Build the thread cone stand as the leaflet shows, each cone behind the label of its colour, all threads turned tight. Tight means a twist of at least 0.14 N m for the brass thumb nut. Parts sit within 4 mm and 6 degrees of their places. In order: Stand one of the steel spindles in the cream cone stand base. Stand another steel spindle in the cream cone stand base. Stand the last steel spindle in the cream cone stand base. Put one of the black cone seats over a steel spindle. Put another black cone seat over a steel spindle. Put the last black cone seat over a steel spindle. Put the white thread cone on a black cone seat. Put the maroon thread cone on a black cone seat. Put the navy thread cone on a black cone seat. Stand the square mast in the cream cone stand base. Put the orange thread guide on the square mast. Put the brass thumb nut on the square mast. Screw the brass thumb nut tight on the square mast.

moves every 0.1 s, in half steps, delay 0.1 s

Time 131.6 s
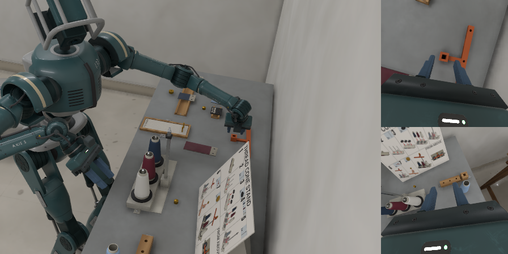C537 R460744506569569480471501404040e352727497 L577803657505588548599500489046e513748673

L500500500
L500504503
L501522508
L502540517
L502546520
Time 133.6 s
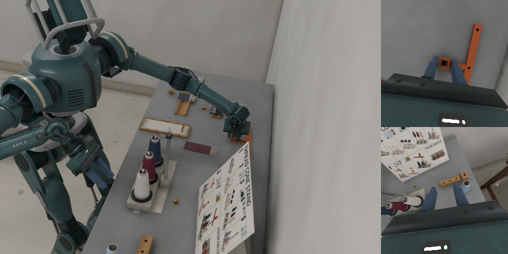C537 R460745506569569480471501404040e353727497 L578813661505588548599500489028e512751673

hold
hold
L500496500500502500500
L498474499500512500500
L497450498502528501500
L494434495503548500500
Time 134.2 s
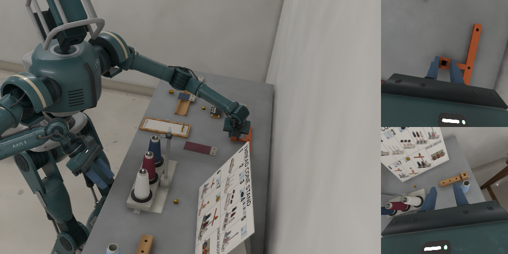C537 R460745506569569480471501404040e353727497 L578811660507588548599500485025e512751675

L487430490504564501500
L483428489503572502500
L481428485503574502500
L480428480504574501500
L477428474506574499500
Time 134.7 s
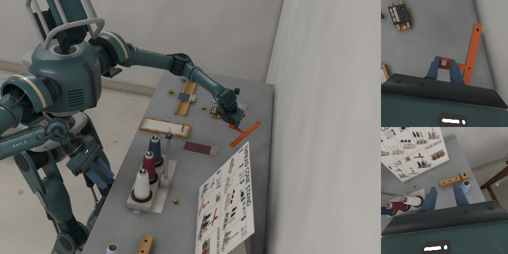C537 R460745506569569480471501404040e353727497 L574792658532587539574503433025e509744695

L472428471504572498500
L469428465504574498500
L464430462504574498500
L460430456502574497500
L454432451501574498500
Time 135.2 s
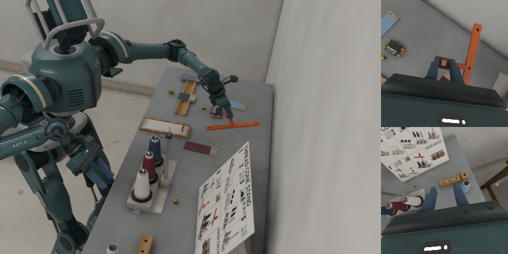C537 R460745506569569480471501404040e353727497 L566773649551585513514507401025e504736709

L449432445501574498500
L443434440502572497500
L438436434501572496500
L433440430500570497500
L428444426500568497500
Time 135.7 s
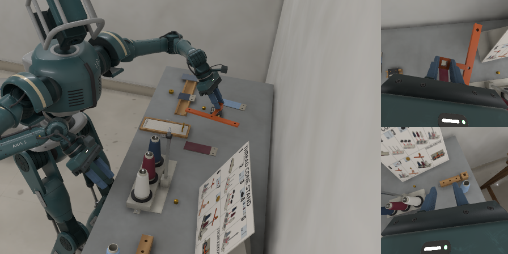C537 R460745506569569480471501404040e353727497 L551756634550584479448509415025e501730714

L427446425500564497500
L427448425498562499500e523488467
L427452425500562500500
L427454425498560499500
L426456422498558499500
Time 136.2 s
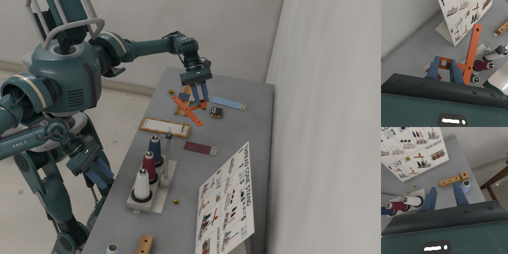C537 R460745506569569480471501404040e353728497 L534743616533583455412511455025e507728707

L426460422498554499500
L427468418498548499500
L430478415498542499500
L435496414498532499500
L442514419497522500500
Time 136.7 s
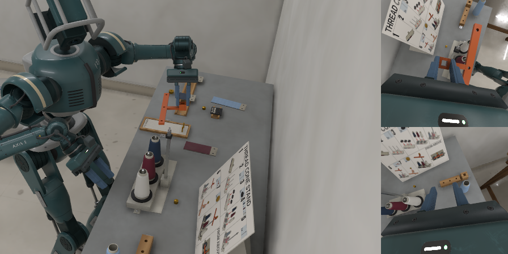C537 R460745506569569480471501404040e353728497 L512732592506583444401512507025e515726686

L460534441497512500500
L479542466499506502500
L491530488
L497512498
hold
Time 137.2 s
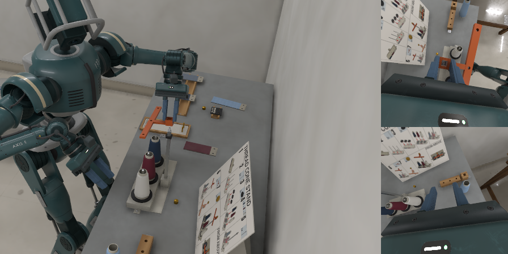C537 R460745506569569480471501404040e353728497 L503739578499582443402512518025e517730674

hold
hold
L502510501498500499500
L503520502
L503524502
